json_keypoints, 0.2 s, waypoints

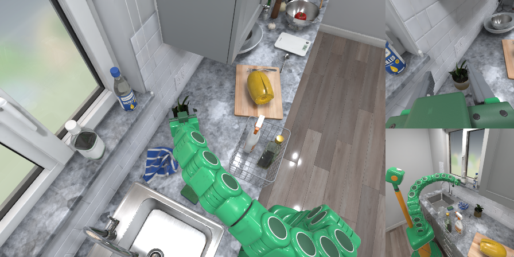R 668 -113 446, 57 -72 -40, -79 -62 0, 60. Camera 395 293 1169, 24 -43 -87, -89 -45 -2
{"arm": {"points": [599.8, -25.9, 493.6, 699.3, -87.8, 445.9, 636.1, -137.2, 445.5]}}

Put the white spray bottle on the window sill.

{"arm": {"points": [570.9, -33.3, 471.4, 664.3, -104.8, 424.3, 595.4, -148.4, 424.3]}}
